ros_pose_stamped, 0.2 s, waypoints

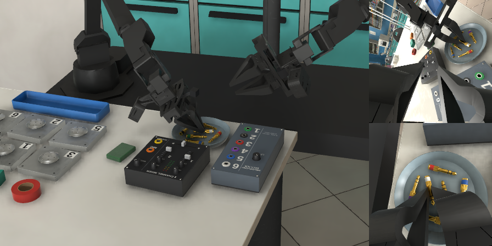R 364 -46 916, -12 55 -83, 97 23 1, 5. L 406 58 1053, 31 -81 -50, -34 39 -85, 24. Camera 1536 362 1623, -82 -31 -49, -33 94 -5
right_pose: {position: {x: 0.3638, y: -0.0461, z: 0.9159}, orientation: {x: -0.593, y: -0.749, z: -0.186, w: 0.229}}
right_gripper: {position: 0.0047}
left_pose: {position: {x: 0.4056, y: 0.0578, z: 1.0530}, orientation: {x: -0.231, y: 0.834, z: -0.499, w: 0.045}}
left_gripper: {position: 0.0238}

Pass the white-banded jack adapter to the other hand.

right_pose: {position: {x: 0.3631, y: -0.0470, z: 0.9207}, orientation: {x: -0.597, y: -0.747, z: -0.180, w: 0.230}}
right_gripper: {position: 0.0000}
left_pose: {position: {x: 0.4078, y: 0.0520, z: 1.0488}, orientation: {x: -0.230, y: 0.834, z: -0.500, w: 0.046}}
